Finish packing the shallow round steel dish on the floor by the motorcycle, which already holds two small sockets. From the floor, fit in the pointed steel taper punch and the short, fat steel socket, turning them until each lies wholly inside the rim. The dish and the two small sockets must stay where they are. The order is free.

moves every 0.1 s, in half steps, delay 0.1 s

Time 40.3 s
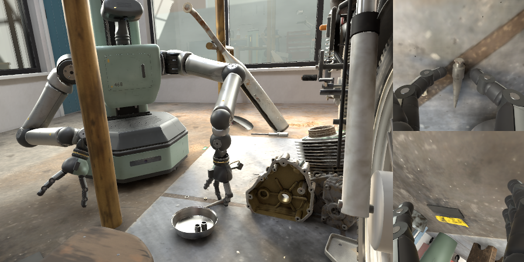C515 R374614469469581450583549527126t500425645i523574647m500574647r477574647e312573536 L517631482500600500540500408032t500525644i523398629m500476646r477398629e538521542

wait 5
Lt500498500m500503500
Lt500496500m500505500
hold
Lt500496500m500505500
Lt500496500m500505500
Lt500496500m500505500
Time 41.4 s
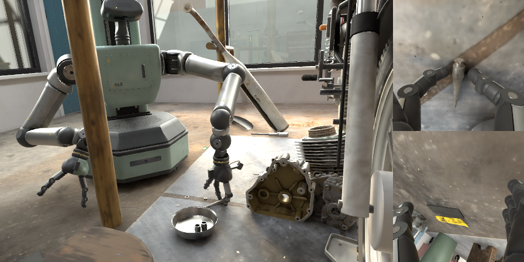C515 R374614469469581450583549527126t500425645i523574647m500574647r477574647e312573536 L517631483500600500540500408023t500521644i523398629m500481647r477398629e538521542

Lt500496500m500505500
Lt500496501m500505500
Lt500496500m500505500
Lt500496500m500505500
Lt500499500m500506500
Lt500496499i500501501m500508497r500501501
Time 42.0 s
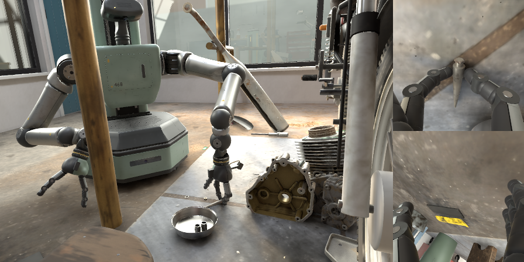C515 R374614469469581450583549527126t500425645i523574647m500574647r477574647e312573536 L517631483500600500540500408014t500516645i523398629m500485647r477398629e538521542

Lt500492496i500504504m500515493r500504504
Lt500487495i500506505m500521490r500506505
L500496500i500507506m500519491r500507506
L498488502t500487495i500508506r500508506
L500476500i500506504r500506504
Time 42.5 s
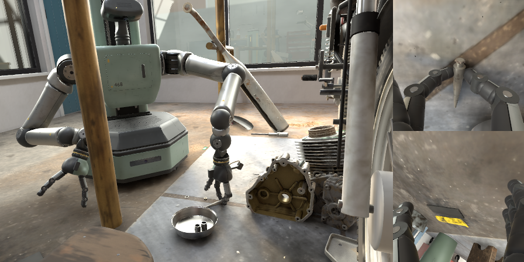C515 R374614469469581450583549527126t500425645i523574647m500574647r477574647e312573536 L517631483500600500539500408011t500515645i523405636m500487646r477405636e538520542

L500466498
L500460500502498500500i500505503r500505503
L500462502i500506504r500506504
L500470500500500500500
L500486500
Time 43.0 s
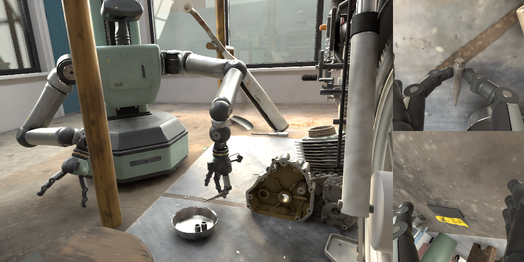C515 R374614469469581450583549527126t500425645i523574647m500574647r477574647e312573536 L517623483500600500540500408011t500515645i523412640m500487646r477412640e540516543

hold
Li500500499r500500499
hold
L500492500i500500499r500500499
L500482500i500504502r500504502
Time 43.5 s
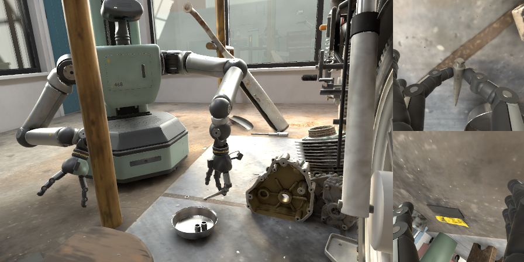C515 R374614469469581450583549527126t500425645i523574647m500574647r477574647e312573536 L517621483500600500540500408011t500515645i523416642m500487646r477416642e540515543

L494470494500494500500i500506503r500506503
L482458483500484500500
L469458469500470500500
L453476453500454500500
L442492440500442500500
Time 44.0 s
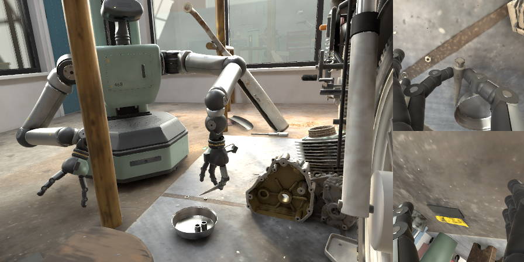C515 R374614469469581450583549527126t500425645i523574647m500574647r477574647e312573536 L512613478500600500555500417011t500515645i523421645m500487646r477421645e539512541

L436498436500438500500e434508436
L436498436500436500500e426492434
L438496432498436500500e422490440
L442496436498440500500e421504448
L446498444500446500500e421512458
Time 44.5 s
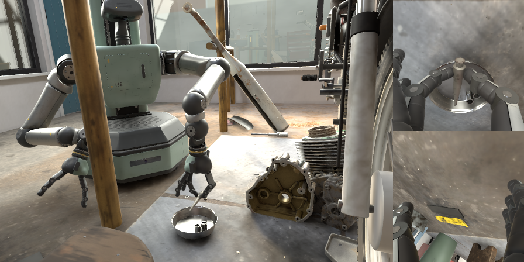C515 R374614469469581450583549527126t500425645i523574647m500574647r477574647e312573536 L493613458500600500594500467011t500515645i523421645m500487646r477421645e516513522

L457504459500458500500e433510466
L475512475498474500500e459508481
L490512488498488500500e478506491
L496506496
hold
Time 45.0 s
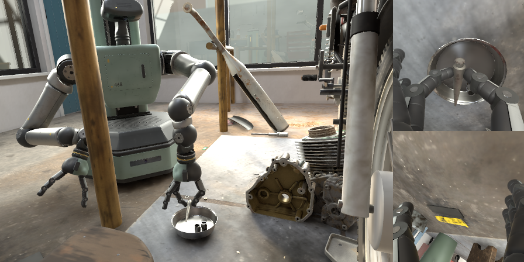C515 R374614469469581450583549527126t500425645i523574647m500574647r477574647e312573536 L487615451500600500599500489011t500515645i523421645m500487646r477421645e505515517

hold
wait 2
L502508500
L502522500
L500536500
L500540500
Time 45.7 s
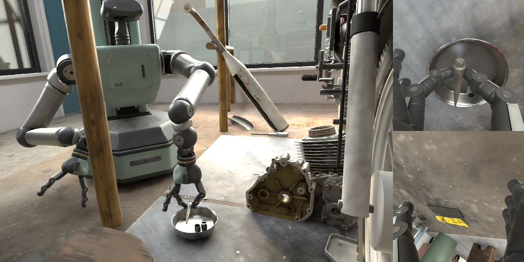C515 R374614469469581450583549527126t500425645i523574647m500574647r477574647e312573536 L487618451500600500599500489011t500515645i523421645m500487646r477421645e504517516

L500538502
L500530500498500498500
L500522500
L500510500
L500504500
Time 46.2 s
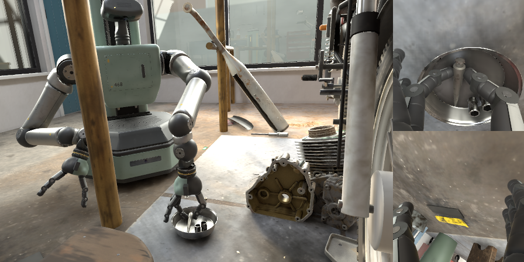C515 R374614469469581450583549527126t500425645i523574647m500574647r477574647e312573536 L487627451501600500599499489011t500515645i523421645m500487646r477421645e500523516

hold
hold
L500498502t500490496m500514494
L500496502t500497499m500505498
L500488500t500501500m500499500
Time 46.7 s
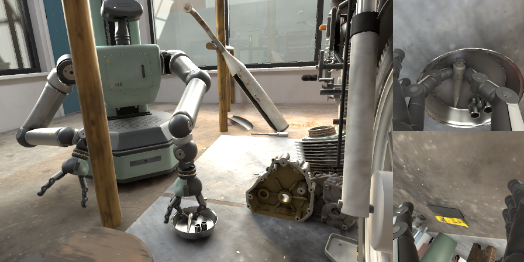C515 R374614469469581450583549527126t500425645i523574647m500574647r477574647e312573536 L487628451501600500599499489011t500515645i523421645m500487647r477421645e500523516

L500476500
L500454500t500501500
L506434504500502500500t500501500m500500499
L525428523500512500500t500504500i500490495m500496500r500490495
L551438545500524498500t500505500i500486492m500495500r500486492
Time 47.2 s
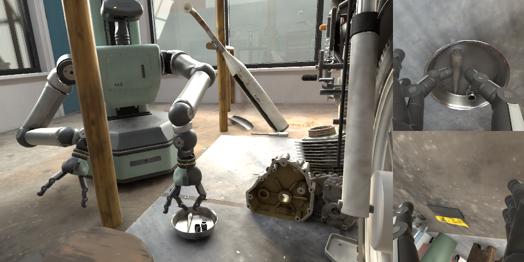C515 R374614469469581450583549527126t500425645i523574647m500574647r477574647e312573536 L489615453501600499599499485015t500517645i523420644m500485646r477420644e509515518

L570464562500536496500i500483490r500483490
L582490570500542496500i500487491m500497500r500487491e588470559
L588502577500544496500i500489492r500489492e584474560
L588502577500544494500i500493494r500493494e576478566
L588504577500544494500e570478566
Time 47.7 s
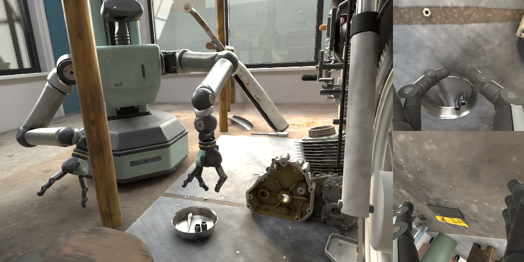C515 R374614469469581450583549527126t500425645i523574647m500574647r477574647e312573536 L509611470505600498588495452023t500521645i523401632m500480647r477401633e529507530

L588504577500544494500e566482572
L588502577502544494500e560482574
L588502577502544494500i500499499r500499499
L590502575502544492500
L590504573502544492500
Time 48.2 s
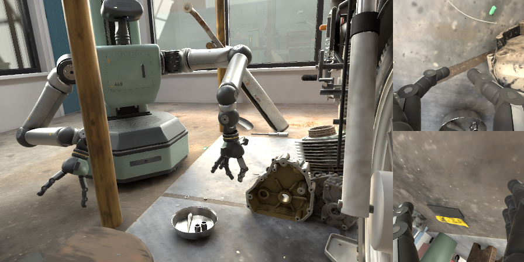C515 R374614469469581450583549527126t500425645i523574647m500574647r477574647e312573536 L533612491509600496560491421024t500521645i523398629m500480647r477398630e546502551

L590502573502546492500e540508585
L590502571504546492500e535518589
L594504571504544492500e528512585
L594504569504544492500e522506581
L594500563504544492500e518508579
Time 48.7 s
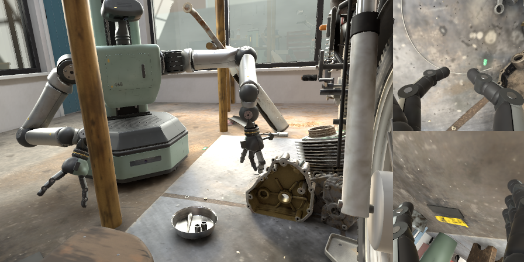C515 R374614469469581450583549527126t500425645i523574647m500574647r477574647e312573536 L558613510514599494521491403024t500521645i523397629m500480647r477398629e556503574

L598502563504546490500e514510572
L598502559506544490500e508504560
Re504502500 L600502555506544490500e504510552
L603502551506546490500e501510544
L603502549506544490500e499508534
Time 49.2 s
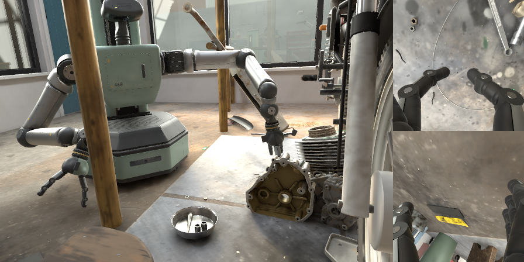C515 R374614469469581450583549527126t500425645i523574647m500574647r477574647e312573536 L586615526519598492479496402024t500521645i523397629m500480647r477398629e559505593

L607500545506544490500e499504518
L609502541506544490500
L609500539508544488500
L605500537508544488500
L597500533506540490500
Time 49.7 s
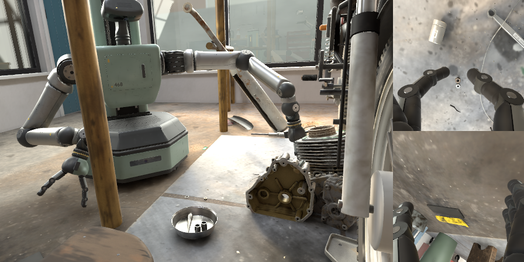C515 R374614469469581450583549527126t500425645i523574647m500574647r477574647e312573536 L615616538523597490441506420024t500521645i523397629m500480647r477398629e559507596

L581504528506532490500
L554508518504522492500
L528512509502512496500
L510508502
hold
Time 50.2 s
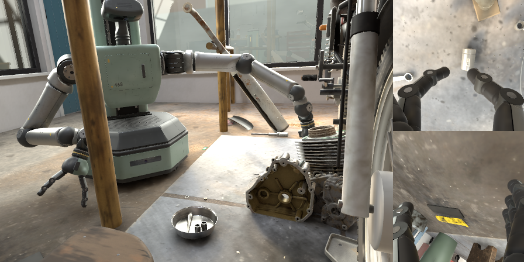C515 R374614469469581450583549527126t500425645i523574647m500574647r477574647e312573536 L631618543525596488425512435024t500521645i523397629m500480647r477397629e559511589

L500496500500500498500
hold
L498498498t500502500m500498500
L498504494t500506500m500495500
L496510488t500508500m500493500
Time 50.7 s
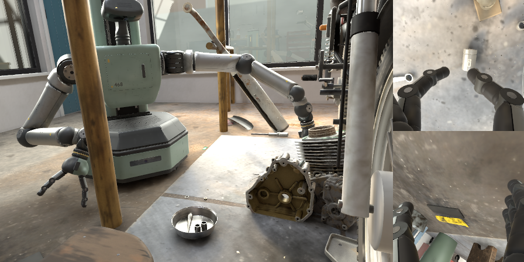C515 R374614469469581450583549527126t500425645i523574647m500574647r477574647e312573536 L631619543526596488425513435025t500522645i523397629m500479647r477397629e559511589

L497524482t500506500
L497534478t500504500
L496536484
L498530494
L500522500
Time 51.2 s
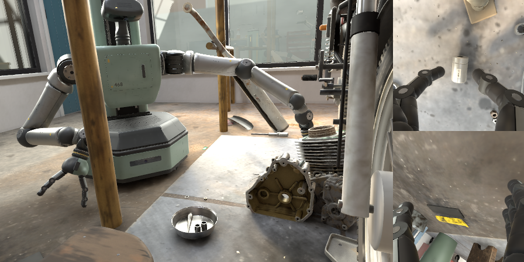C515 R374614469469581450583549527126t500425645i523574647m500574647r477574647e312573536 L631627539526596489425513435038t500529645i523397629m500473647r477397629e557517582

L498512500
L500504500
hold
hold
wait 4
L500494500
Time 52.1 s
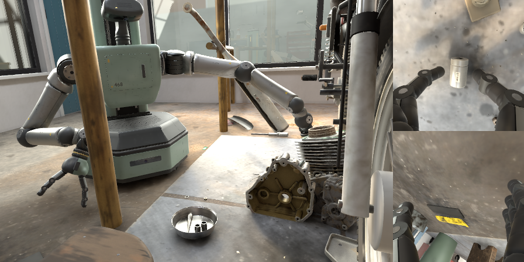C515 R374614469469581450583549527126t500425645i523574647m500574647r477574647e312573536 L631630539526596488425513435039t500529645i523397629m500473647r477397629e556520580

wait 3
Lt500497500m500503500
Lt500495500m500505500
hold
Lt500495500m500505500
Lt500495500m500505500
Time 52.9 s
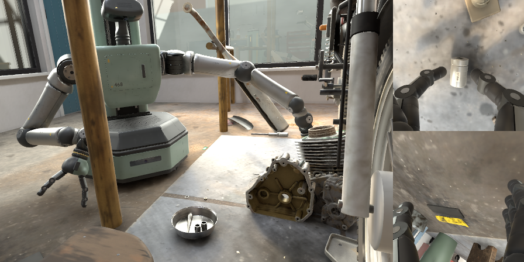C515 R374614469469581450583549527126t500425645i523574647m500574647r477574647e312573536 L631630539526596488425513435032t500526645i523397629m500476647r477397629e557519581

Lt500495500m500505500
Lt500495500m500505500
Lt500495500m500505500
Lt500499500m500502500
Lt500496498i500502502m500508497r500502502
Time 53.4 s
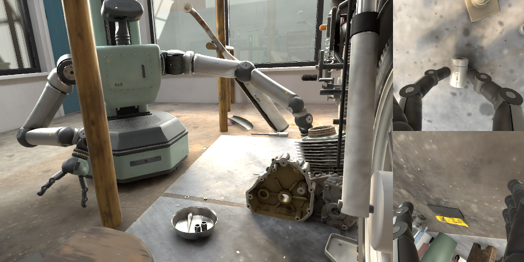C515 R374614469469581450583549527126t500425645i523574647m500574647r477574647e312573536 L631630539526596488425513435021t500520645i523397629m500481647r477397629e557519580

Lt500492497i500506505m500514494r500506505
Lt500490496m500517493
L500492500i500506505r500506505
L500484500t500490496i500506505r500506505
L498464500i500506505r500506505
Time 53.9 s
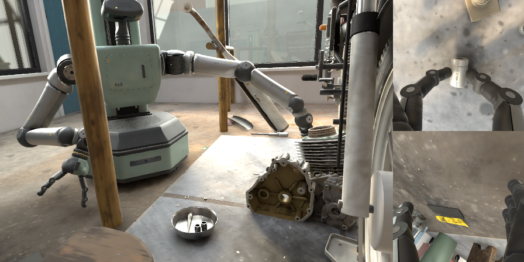C515 R374614469469581450583549527126t500425645i523574647m500574647r477574647e312573536 L631629539526596488425513435017t500519644i523403634m500484646r477403634e557519581

L494442500i500507505r500507505
L478426501
L448426504
L418442506498500502500t500490497i500504502r500504502
L394470505i500504502r500504502
